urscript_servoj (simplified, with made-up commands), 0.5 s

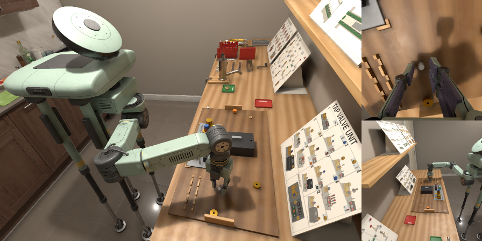R joints 80 100 -80 102 -78 97 -52, 664 -228 43, 0 0 -100, 97 -24 0, 30. Torso joints 608. Base. Camera 723 -694 727, -28 75 -60, 96 26 -12
servoj([1.3901, 1.7504, -1.4038, 1.7787, -1.3585, 1.6919, -0.9081])
rq_move(190)
set_torso([0.608])
set_base([0.000, 0.000, 0.0000])

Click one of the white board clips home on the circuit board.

servoj([1.3931, 1.7383, -1.4175, 1.7891, -1.3727, 1.6795, -0.9050])
set_base([0.000, 0.000, -0.0003])
